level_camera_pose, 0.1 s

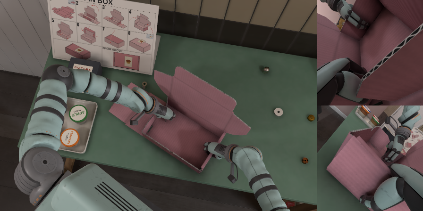R 198 1324 329, -7 100 5, -80 -9 59, 5, tips 12 29 104, 17 46 102, 4 48 102. L 32 1332 479, 7 97 21, -97 1 25, 0, tips 14 -35 103, 17 -44 103, 5 -43 103. Base. Camera 1347, 0 93 37, 100 0 0
R549831332493600505420491559005t500500500i500500500m500500500 L508833370507597521403501525000t500500500i500500500m500500500 B500500500

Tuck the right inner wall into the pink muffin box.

R549830333492599506420489559000t502516494i501499500m500501501 L508836370506597522403501525000t501482492i500511495m499505498
